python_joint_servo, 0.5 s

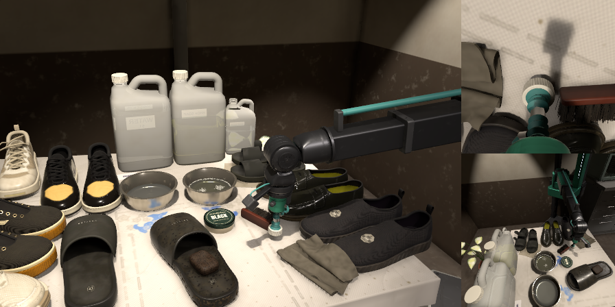R joints -39 83 147 147 0 -82 -45, 649 484 31, 0 0 -100, 99 -11 0, 0. Torso joints 523. Camera 397 1209 573, 42 -81 -42, -89 -47 2
arm.servo_j([-0.679, 1.443, 0.147, 0.147, 0.001, -1.438, -0.780])
arm.gripper.move(0.000)
torso.move(0.523)

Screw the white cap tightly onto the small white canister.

arm.servo_j([-0.630, 1.587, 0.114, 0.114, -0.006, -1.271, -1.068])
